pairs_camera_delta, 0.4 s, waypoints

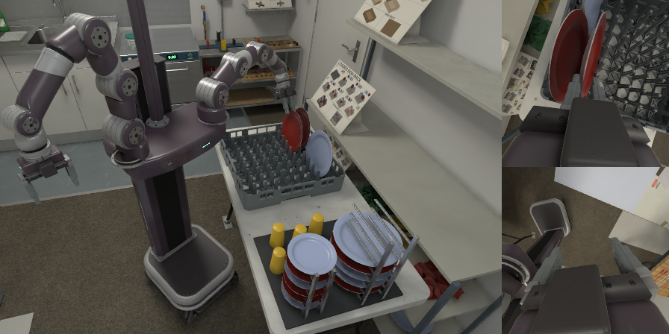R -546 62 899, -3 77 64, -70 44 -56, 94. L 207 -295 1688, 26 95 15, -91 30 -30, 23. Base. Camera 1083, 3 -76 -65

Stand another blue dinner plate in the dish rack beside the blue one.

R: position x=+0 y=+0 z=+0 rotation rx=+0.1 ry=+0.0 rz=+0.0 | L: position x=+4 y=-37 z=-18 rotation rx=-2.4 ry=-1.4 rz=-2.3 | base forward=+0 left=+0 turn_left=+0.0
